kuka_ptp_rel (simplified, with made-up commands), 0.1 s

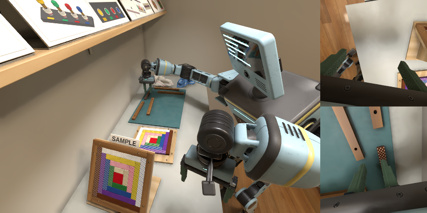R joints 122 80 -72 65 -96 103 -71, 457 -680 78, 0 2 -100, 83 -56 -1, 31. L joints 159 31 -106 77 -63 98 80, 580 209 226, 0 -1 -100, 60 -80 0, 110. Torso joints 262. Base. Camera 779 404 666, -30 -78 -55, -92 38 -3

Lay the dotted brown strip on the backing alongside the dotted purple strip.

R: PTP_REL {A1 0.02, A2 -0.36, A3 0.05, A4 -1.45, A5 -0.38, A6 -0.12, A7 -1.13}
L: PTP_REL {A1 -0.02, A2 -0.05, A3 0.00, A4 -0.05, A5 0.00, A6 0.01, A7 -0.01}
